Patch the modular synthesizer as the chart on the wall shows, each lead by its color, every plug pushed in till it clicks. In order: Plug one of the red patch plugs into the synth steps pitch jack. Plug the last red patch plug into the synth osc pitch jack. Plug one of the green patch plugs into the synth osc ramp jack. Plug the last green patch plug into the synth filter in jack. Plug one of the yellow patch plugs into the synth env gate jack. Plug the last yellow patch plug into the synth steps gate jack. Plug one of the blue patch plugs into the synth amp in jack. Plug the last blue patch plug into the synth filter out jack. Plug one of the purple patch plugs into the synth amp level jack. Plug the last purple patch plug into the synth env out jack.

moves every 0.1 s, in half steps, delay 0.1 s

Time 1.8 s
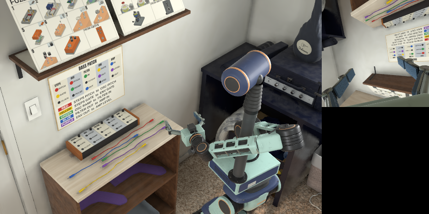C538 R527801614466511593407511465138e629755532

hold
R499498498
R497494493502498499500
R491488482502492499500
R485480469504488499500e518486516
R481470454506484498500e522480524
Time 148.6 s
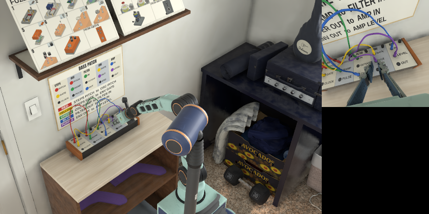C538 R441854669450573547570501571017e531759583

R507486492
hold
R503488496500500500523
R515456486
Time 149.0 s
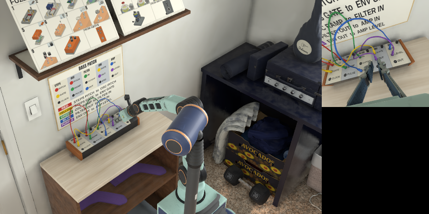C538 R444848666451573547570501571017e534757577

R522438481
R516442483
R507466492
R504486498
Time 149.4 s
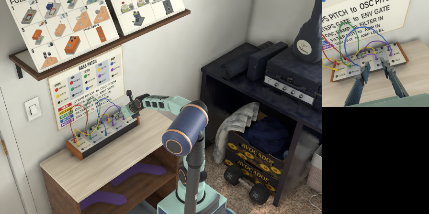C538 R447837663450572548570501571040e539757569

hold
hold
hold
hold
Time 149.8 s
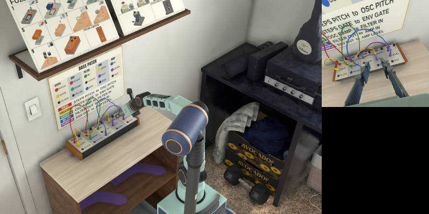C538 R448836663451573548570501571040e539757568

hold
hold
hold
hold
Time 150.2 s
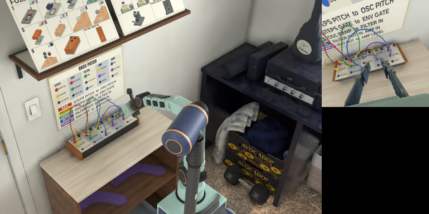C538 R448836663451573548570501571040e539757568

hold
hold
hold
hold
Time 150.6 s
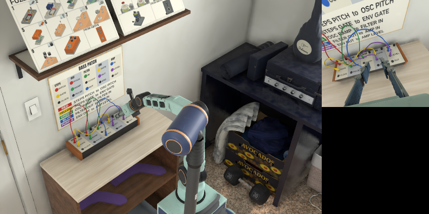C538 R448836663451573548570501571040e539757568

done
